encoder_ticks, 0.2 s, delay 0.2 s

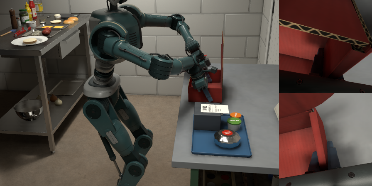R joints 79 37 -99 106 -130 71 -100, 513 -132 25, 46 -1 -89, -3 -100 0, 9. L joints 80 34 -100 105 -130 71 -99, 513 114 25, 46 0 -89, -1 100 0, 10. Torso joints 413. Base. Camera 454 -1703 757, -17 90 -41, 99 16 -4
2951,2469,923,3255,567,2858,912,9,2960,2436,913,3243,570,2858,922,10,413,0,0,2048

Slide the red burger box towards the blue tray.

2947,2468,922,3252,563,2855,912,0,2956,2435,911,3240,567,2855,923,0,413,0,0,2048
